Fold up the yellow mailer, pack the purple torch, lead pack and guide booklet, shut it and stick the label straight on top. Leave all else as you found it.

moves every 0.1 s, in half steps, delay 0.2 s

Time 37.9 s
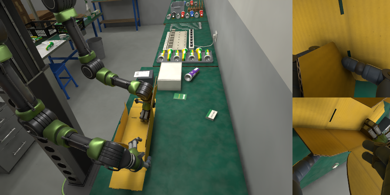C538 R475673372525558578451438562073t500454645i512545646m488545646e375620376 L477695440481596478539528588001t500508626i512483633m488497627e407618477

R447502545
R457502556t500502501
R471502562
R486502567
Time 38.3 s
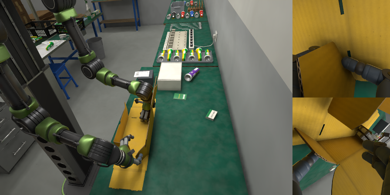C538 R465673377526558578452438562074t500453645i512545646m488545646e364620381 L477695440481596478539528588001t500508626i512483633m488497627e407618477

R500502569t500503500
R516502569t500504500
R529502565
R544500557t500504500
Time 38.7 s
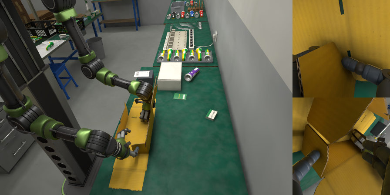C538 R461673388526558578452438562075t500453646i512545646m488545646e358619382 L477695440481596478539528588001t500508626i512483633m488497627e407618477

R550500546
R540500530
hold
Rt500499500
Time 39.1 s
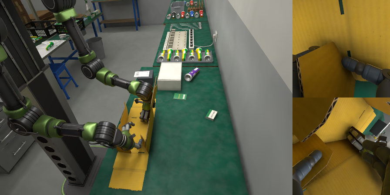C538 R466673398525558578452438562071t500456646i512545646m488545646e360619379 L477695440481596478539528588001t500508626i512483633m488497627e407618477

hold
R504500499
Rt500498500
R504502499t500506489i500491489m500491489
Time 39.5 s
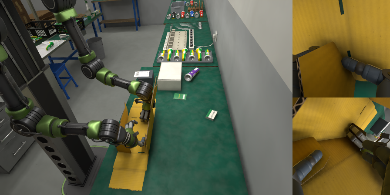C538 R469673400525557578452438562071t500457646i512545646m488545646e362620378 L477695440481596478539528588001t500508626i512483633m488497627e407618477

R506506499t500510484i500487484m500487484
R493510491t500508492i500495496m500495496
R471512474t500510497i500494499m500494499
R455514447t500517494i500488496m500488496
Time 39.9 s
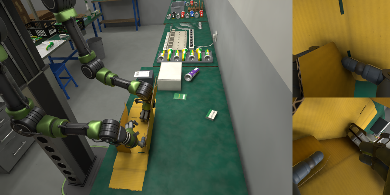C538 R470673400525557578452438562055t500463637i512535637m488535637e363620378 L477695440481596478539528588001t500508626i512483633m488497627e407618477

R457514419t500521489i500481491m500481491
R470506415505506505500t500516489i500486490m500486490
R487494434512516512500t500487501i500509499m500509499
R494486443517524523500
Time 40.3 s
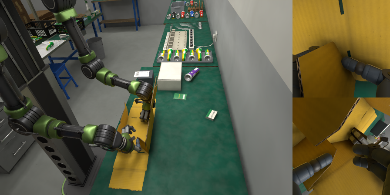C538 R464675393525557578452438561025t500481629i512523632m488523632e359619380 L477695440481596478539528588001t500508626i512483633m488497627e407618477

R496486433513528534500i500513502m500513502
R493498408502524541500t500493501
R488514387492514541500
R486528377482506540500
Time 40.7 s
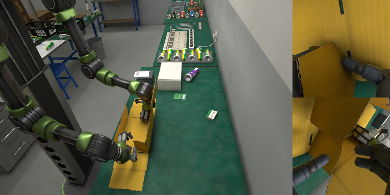C538 R462674382528554579465429561043t500470629i512530631m488530631e362619381 L477695440481596478539528588001t500508626i512483633m488497627e407618477

R480538372478502539500
R478542375476504539500
R477544383478508537500
R476546398483512534500
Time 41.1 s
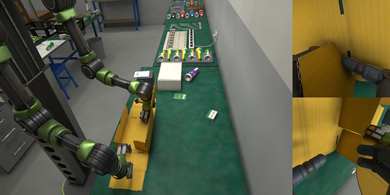C538 R460677363520565573486428568048t500467629i512532630m488532630e372620377 L477695440481596478539528588001t500508626i512483633m488497627e407618477

R480548416487514531500
R486544445491514523500
R492540475
R498530500
